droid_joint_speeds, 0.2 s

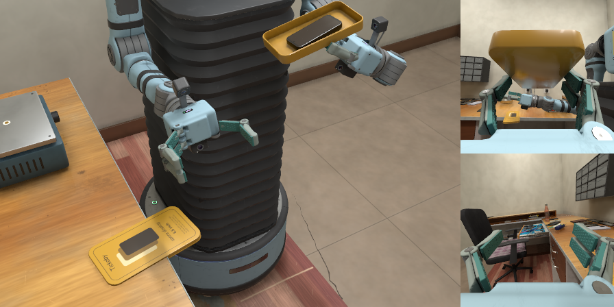R joints -1 3 98 -102 -4 -69, 532 -241 157, 99 -6 15, -4 -99 -12, 116. L joints 17 6 71 126 -95 94, 381 53 223, -4 -86 51, -100 7 4, 91. Torso joints 302. Camera 1048 -496 635, -68 36 -64, 47 88 0

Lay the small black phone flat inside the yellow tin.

[0.07, -0.28, -0.22, 0.14, -0.63, -0.27, 0.03, 0.01, 0.00, 0.01, 0.00, -0.01, 0.03, 0.40, 0.000]
